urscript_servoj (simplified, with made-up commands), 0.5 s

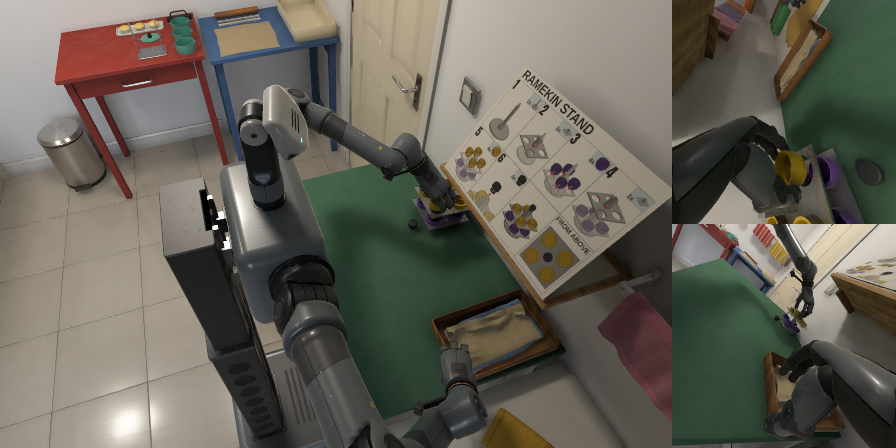R joints -25 106 -29 122 11 24 34, 377 -293 96, 21 18 -96, 39 89 25, 58, tips 17 10 124, 27 84 125, 6 84 124, -16 84 121. L joints 35 73 -54 118 57 -36 -20, 580 200 131, 40 16 -90, -35 94 1, 45, tips 17 -17 123, 26 -79 124, 6 -79 125, -15 -73 121. Torso joints 721. Base. Camera 5 -607 1148, 18 62 -77, 95 -30 -1
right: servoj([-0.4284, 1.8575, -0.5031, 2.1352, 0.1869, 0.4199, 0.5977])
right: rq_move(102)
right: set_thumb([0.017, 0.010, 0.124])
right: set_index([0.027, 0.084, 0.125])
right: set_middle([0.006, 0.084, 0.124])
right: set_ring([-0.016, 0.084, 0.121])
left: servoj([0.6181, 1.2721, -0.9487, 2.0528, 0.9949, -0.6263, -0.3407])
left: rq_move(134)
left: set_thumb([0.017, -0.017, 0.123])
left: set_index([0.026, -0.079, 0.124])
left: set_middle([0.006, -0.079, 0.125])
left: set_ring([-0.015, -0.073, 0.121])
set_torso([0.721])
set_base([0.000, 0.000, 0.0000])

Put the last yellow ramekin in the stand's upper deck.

right: servoj([-0.4290, 1.8580, -0.5025, 2.1356, 0.1879, 0.4196, 0.5969])
right: rq_move(101)
left: servoj([0.6138, 1.2660, -0.9537, 2.0417, 0.9898, -0.6188, -0.3469])
left: rq_move(174)
left: set_thumb([0.018, -0.026, 0.122])
left: set_index([0.026, -0.073, 0.124])
left: set_middle([0.006, -0.076, 0.124])
left: set_ring([-0.015, -0.072, 0.121])
set_base([0.000, 0.000, 0.0001])
